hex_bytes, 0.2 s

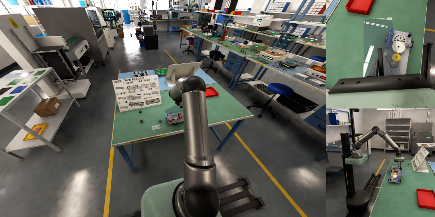R 188 652 720, 49 81 33, 55 0 -83, 14. Base. Camera 1565, 0 70 72, 100 0 0

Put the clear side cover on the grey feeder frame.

7E89107F26E77FC974FFF800800800
